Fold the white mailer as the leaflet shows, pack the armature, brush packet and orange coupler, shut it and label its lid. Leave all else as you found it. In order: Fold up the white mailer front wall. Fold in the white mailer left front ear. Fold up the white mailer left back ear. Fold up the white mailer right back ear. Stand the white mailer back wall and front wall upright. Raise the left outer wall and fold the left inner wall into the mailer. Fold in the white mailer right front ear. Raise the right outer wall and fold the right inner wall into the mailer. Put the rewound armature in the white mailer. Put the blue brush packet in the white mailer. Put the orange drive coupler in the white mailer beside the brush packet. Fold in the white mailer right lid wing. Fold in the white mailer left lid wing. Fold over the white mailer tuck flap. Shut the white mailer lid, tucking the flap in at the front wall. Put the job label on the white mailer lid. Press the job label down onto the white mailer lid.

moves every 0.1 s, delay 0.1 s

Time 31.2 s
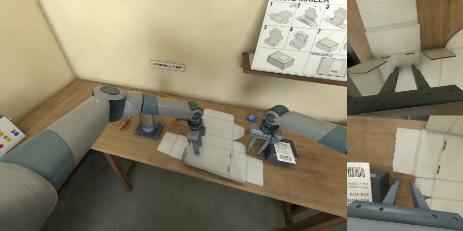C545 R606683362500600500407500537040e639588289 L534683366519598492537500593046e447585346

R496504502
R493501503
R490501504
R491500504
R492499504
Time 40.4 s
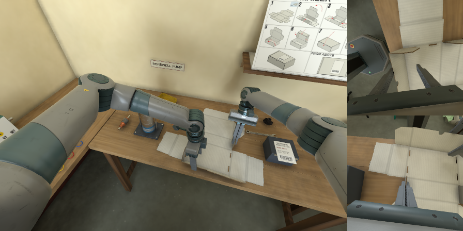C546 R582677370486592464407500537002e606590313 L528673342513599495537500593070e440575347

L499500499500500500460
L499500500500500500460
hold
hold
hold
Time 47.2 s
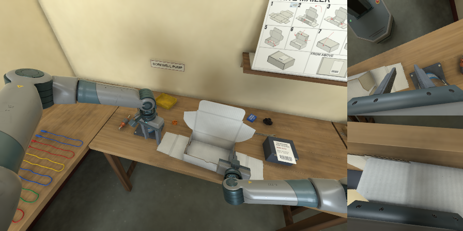C545 R576676357534541585407500537002e629614281 L473668370501600500412501548064e400568341

L488532517
L494516509
hold
hold
hold
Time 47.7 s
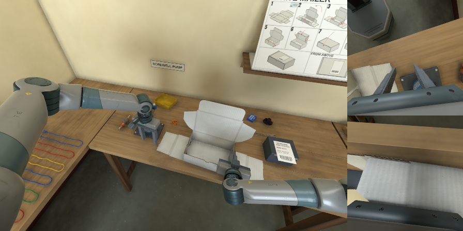C545 R576676357534541585407500537002e629614281 L468679377500600500410500543064e401574340

hold
hold
L501499500
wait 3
L501507500
L501515500
L501518500
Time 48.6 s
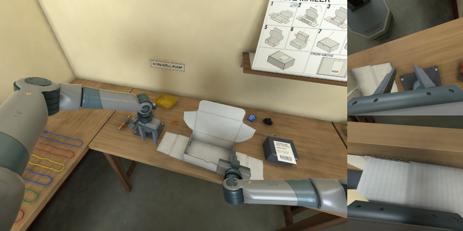C545 R576676357534541585407500537002e629614281 L468679377500600500410500543064e401574341

L501515500
L502508499
L504503498
L505501497
L507501497
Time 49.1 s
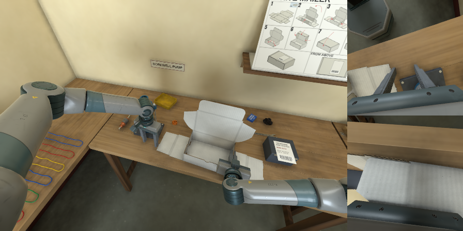C545 R576676357534541585407500537002e629614281 L469684377500600500410500543063e403577341

L506500497501500499500
L505499498502500499500
L503497498507500496500
L504495498512499494500
L504490496515496493500
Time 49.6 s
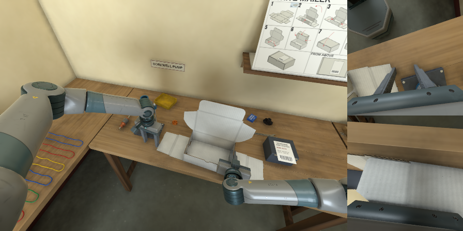C545 R576676357534541585407500537002e629614281 L470684376501600502410499543063e403577340

L505485495514493493500e479496491
L506480494509491495500e486492495
L508475494504491496500
L512468493501494498500
L516461493
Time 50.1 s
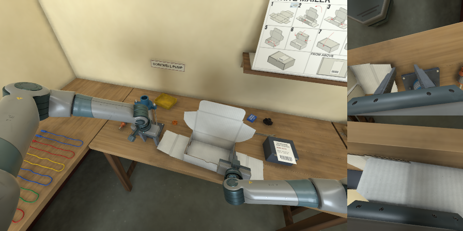C545 R577676357533541585407500537002e629614281 L471679375506598520406499535063e395575337

L520458491
L524458490
L528461489e513480509
L531463488e520482511
L533467487499500500500e524484512
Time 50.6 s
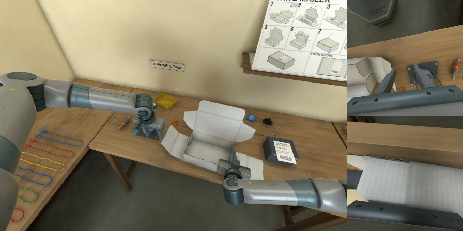C545 R576676357534541585407500537002e629614281 L478663372507598520405500532063e396568339

L536471486497500501500e528486513
L539478484494501502500e537489515
L542485486491502503500e545492516
L543495494489503503500
L542503505489503503500
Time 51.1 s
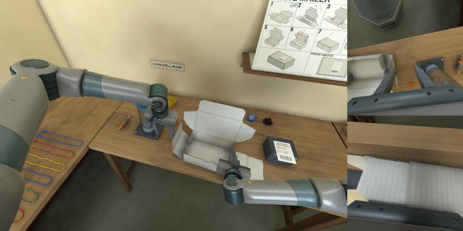C545 R576676357534541585407500537002e629614281 L492652367505599514406500533063e409561345

L539512514491502503500
L536516516493502503500
L530511511502501500500
L525503503511501496500
L522497498518500493500
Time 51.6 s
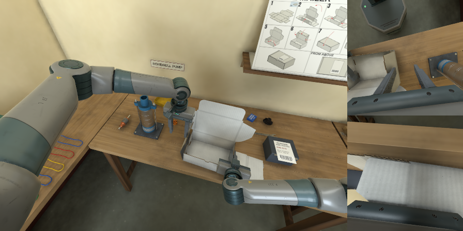C545 R576676357534541585407500537002e628614281 L508655370501600502407500537063e428565349

L522496495520500492500e499498500
L523500495521500491500e503502500
L525504496520500491500
L525510497520500491500
L524514499520500491500
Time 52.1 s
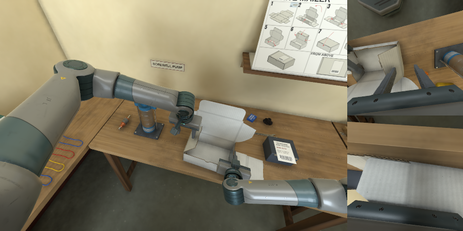C545 R576676357534541585407499537002e629614281 L517656369511595529407499537063e429565349

L520519502520501491500
L516522505521501492500
L511522509521500492500e504538493
L507522511521500492500
L503520515521500491500
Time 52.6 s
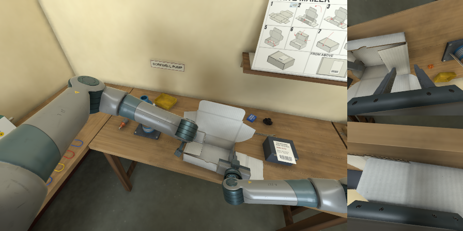C545 R576676357534541585407500537002e628614281 L525663371521581554407500537064e433578347

L500520517521500492500
L496518520521500492500
L494518520520500493500e494535486
L494517517514500495500e496527489
L495517511e500518492
